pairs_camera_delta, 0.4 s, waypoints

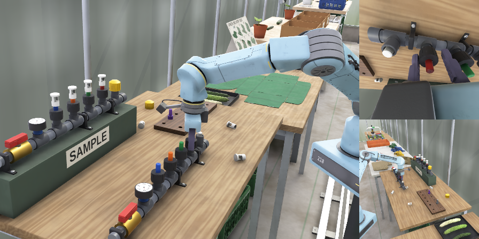R 33 57 1169, -5 93 37, -2 37 -93, 42. Base. Camera 571, 5 -93 -37

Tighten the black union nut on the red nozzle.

position x=-14 y=+1 z=-4 rotation rx=+2.4 ry=-44.9 rz=-18.1 | base forward=+0 left=+0 turn_left=+0.0
